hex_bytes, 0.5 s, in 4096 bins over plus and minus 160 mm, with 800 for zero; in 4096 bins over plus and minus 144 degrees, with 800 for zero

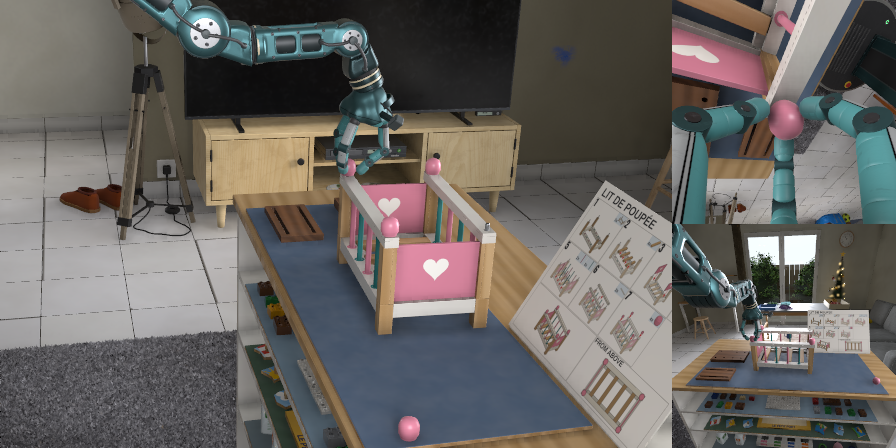R 49 585 1812, -23 97 -2, -97 -23 -9, 30, tips 0 -23 151, 21 12 151, -20 11 152. Base. Camera 795, 1 36 93, 100 -4 0

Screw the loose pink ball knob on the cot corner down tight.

7FB8117FD800800800CD380080C81A8298218188217E480E800800800
